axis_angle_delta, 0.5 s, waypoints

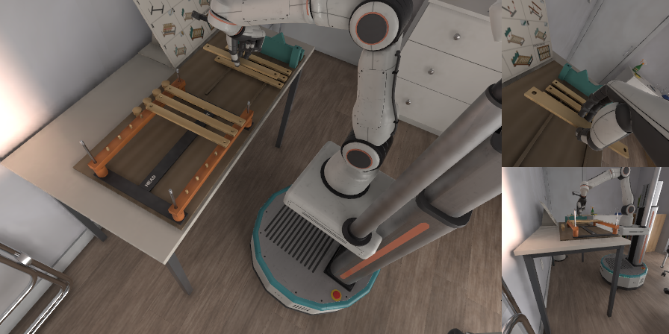R 615 -108 914, 2 -6 -100, 16 -99 6, 22, tips 21 45 176, 33 88 178, 9 88 177, -14 60 80, -31 59 72. Base. Camera 60 635 1617, 27 -46 -84, -79 -61 8

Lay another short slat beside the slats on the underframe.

position: -1.4 11.1 3.8; rotation: 0.12 0.99 0.05 0.3; gripper: 0.7; thumb: 0.4 3.5 -1.4; index: -0.3 -1.8 -0.7; middle: -0.1 -1.5 -0.7; ring: 0.0 0.1 0.0; little: 0.1 0.0 0.0
base: 0.0 0.0 0.0
